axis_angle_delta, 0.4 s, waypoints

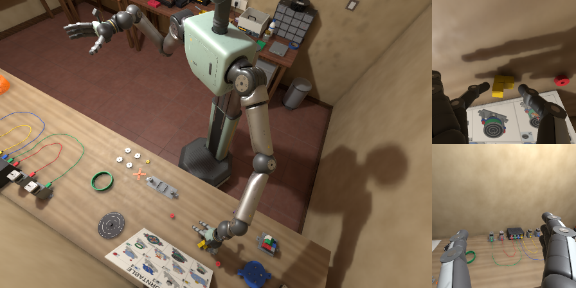R 512 -396 577, 98 19 -7, 20 -97 14, 126, tips 0 -75 145, 23 74 147, 0 74 147, -23 74 147. L 522 590 37, 34 -6 -94, 13 99 -1, 50, tips 0 35 145, 23 -102 129, 0 -33 146, -23 -101 131. Base. Camera 624 587 1153, -40 -33 -86, -77 63 12

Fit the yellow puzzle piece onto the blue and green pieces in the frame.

right position: -0.1 0.1 0.0; rotation: 0.17 -0.97 0.19 0.1
left position: 0.7 -0.1 -2.1; rotation: -0.36 -0.93 0.08 0.5; gripper: 5.1; thumb: 0.0 0.0 0.0; index: 0.0 0.0 0.0; middle: 0.0 0.0 0.0; ring: 0.0 -0.3 -0.3
base: 0.0 0.0 0.0
